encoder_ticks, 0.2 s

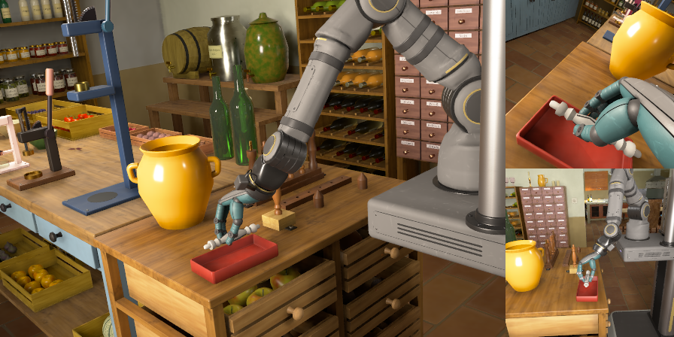R joints -41 35 19 115 78 -32 -22, 365 380 61, 3 36 -93, 100 -9 0, 11, tips 13 27 104, 18 50 105, 4 52 105. Torso joints 558. Base. Camera -444 978 506, 73 -62 -30, -66 -74 -10
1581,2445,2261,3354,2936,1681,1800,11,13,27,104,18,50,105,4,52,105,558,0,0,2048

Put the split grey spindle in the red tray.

1565,2491,2257,3321,2965,1654,1780,0,14,41,99,17,42,102,4,46,103,558,0,0,2048
